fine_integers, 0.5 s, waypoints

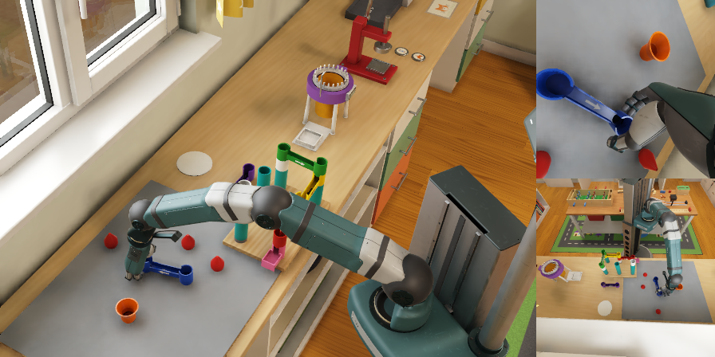R 492 -523 47, -37 -48 -79, 73 38 -57, 54, tips 15 11 125, 21 80 126, 4 79 125. Base. Camera 854 676 1573, -37 -61 -70, -88 48 5
49182,-52296,4652,-14012,-25229,9647,5412,1528,1059,12458,2112,8044,12551,377,7898,12528,0,0,0

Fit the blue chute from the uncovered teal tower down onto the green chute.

49194,-52297,4388,-14008,-25227,9656,3968,1525,1505,12459,2111,7247,12554,380,6941,12526,-6,0,3
